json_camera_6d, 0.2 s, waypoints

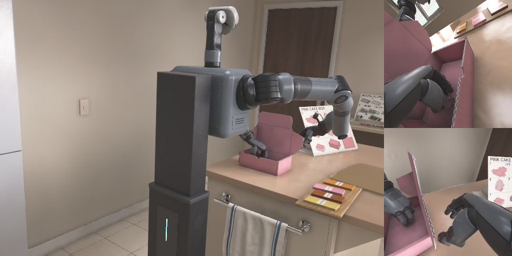R 540 83 1737, -57 80 15, -5 -22 97, 46, tips 17 15 124, 26 78 125, 6 78 124, -13 40 67. L 336 180 1760, -5 98 21, -100 -6 2, 10, tips 16 -33 124, 25 -59 125, 6 -60 125, -13 -41 67. Base. Camera 557, 5 -98 -22
{"right": {"position": [0.540, 0.083, 1.737], "rotation": [-0.817, -0.552, -0.167, -0.049, -0.221, 0.974], "gripper": 0.046, "thumb": [0.017, 0.015, 0.124], "index": [0.026, 0.078, 0.125], "middle": [0.006, 0.078, 0.124], "ring": [-0.013, 0.040, 0.067]}, "left": {"position": [0.336, 0.180, 1.760], "rotation": [-0.036, 0.210, -0.977, -0.998, -0.058, 0.025], "gripper": 0.010, "thumb": [0.016, -0.033, 0.124], "index": [0.025, -0.059, 0.125], "middle": [0.006, -0.060, 0.125], "ring": [-0.013, -0.041, 0.067]}, "base": [0.000, 0.000, 0.000]}

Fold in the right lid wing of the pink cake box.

{"right": {"position": [0.537, 0.087, 1.723], "rotation": [-0.782, -0.619, -0.077, 0.073, -0.213, 0.974], "gripper": 0.045, "thumb": [0.017, 0.015, 0.124], "index": [0.027, 0.078, 0.125], "middle": [0.006, 0.078, 0.124], "ring": [-0.013, 0.040, 0.067]}, "left": {"position": [0.335, 0.191, 1.763], "rotation": [-0.032, 0.208, -0.977, -0.998, -0.066, 0.019], "gripper": 0.010, "thumb": [0.017, -0.034, 0.124], "index": [0.025, -0.060, 0.125], "middle": [0.006, -0.060, 0.125], "ring": [-0.013, -0.041, 0.067]}, "base": [0.000, 0.000, 0.001]}
